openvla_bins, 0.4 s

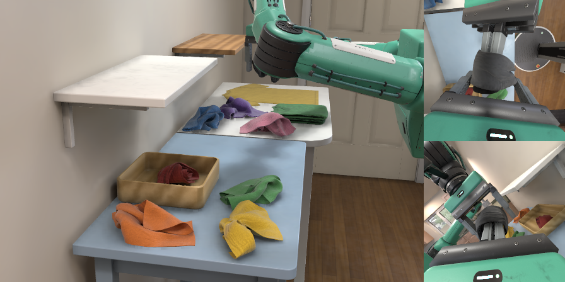R 152 -229 1455, -44 15 -88, -80 39 46, 4. L 154 -205 1430, 2 93 38, 90 15 -41, 94. Base. Camera 1328, 1 -95 -31

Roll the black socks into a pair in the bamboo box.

128 128 128 128 128 128 0 124 127 131 127 128 127 155 128 128 128
